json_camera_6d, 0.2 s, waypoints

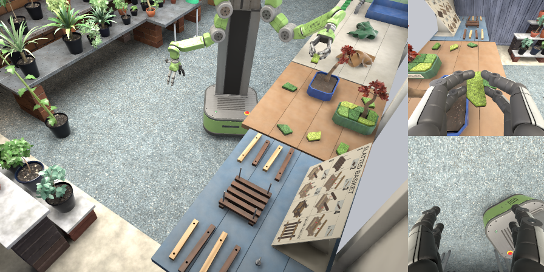R -207 -428 2173, -3 68 73, 55 -61 58, 126, tips 18 -74 147, 18 74 147, -18 74 147, -18 -74 147. L 608 -440 1566, -47 88 -12, -84 -40 36, 10, tips 18 16 144, 18 -10 142, -18 -24 146, -18 23 146. Base. Camera 1854, 2 -68 -73
{"right": {"position": [-0.207, -0.428, 2.173], "rotation": [-0.838, -0.415, 0.355, 0.545, -0.605, 0.580], "gripper": 0.126, "thumb": [0.018, -0.074, 0.147], "index": [0.018, 0.074, 0.147], "middle": [-0.018, 0.074, 0.147], "ring": [-0.018, -0.074, 0.147]}, "left": {"position": [0.608, -0.440, 1.566], "rotation": [-0.265, -0.269, -0.926, -0.843, -0.402, 0.358], "gripper": 0.010, "thumb": [0.018, 0.016, 0.144], "index": [0.018, -0.010, 0.142], "middle": [-0.018, -0.024, 0.146], "ring": [-0.018, 0.023, 0.146]}, "base": [0.000, 0.000, 0.000]}

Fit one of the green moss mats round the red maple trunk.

{"right": {"position": [-0.207, -0.428, 2.172], "rotation": [-0.845, -0.409, 0.345, 0.534, -0.610, 0.585], "gripper": 0.126, "thumb": [0.018, -0.074, 0.147], "index": [0.018, 0.074, 0.147], "middle": [-0.018, 0.074, 0.147], "ring": [-0.018, -0.074, 0.147]}, "left": {"position": [0.718, -0.464, 1.605], "rotation": [-0.265, -0.265, -0.927, -0.838, -0.412, 0.357], "gripper": 0.009, "thumb": [0.018, 0.016, 0.144], "index": [0.018, -0.010, 0.143], "middle": [-0.018, -0.012, 0.143], "ring": [-0.018, 0.011, 0.143]}, "base": [0.000, -0.001, 0.000]}
